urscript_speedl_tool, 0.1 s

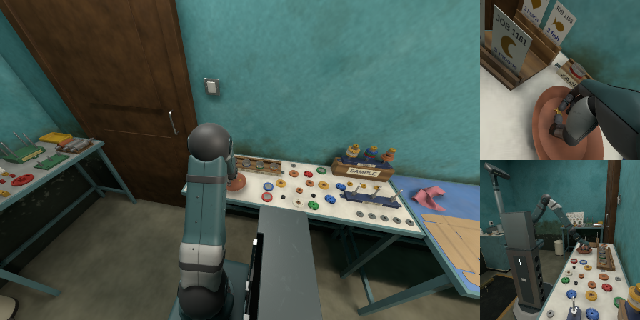R -57 697 643, -6 100 1, 17 0 99, 1, tips 18 35 106, 18 59 108, 7 44 74. Base. Head -79 39. Camera 1497, 0 63 77, 100 0 0

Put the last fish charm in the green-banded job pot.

speedl(in_tool([0.001, 0.000, -0.006, 0.00, 0.00, 0.00]), a=5)
rq_move(254)
set_thumb([0.000, 0.000, 0.000])
set_index([0.007, -0.020, 0.001])
set_middle([0.000, 0.000, 0.000])
set_base([0.000, 0.000, 0.00])
set_head([0.00, 0.00])
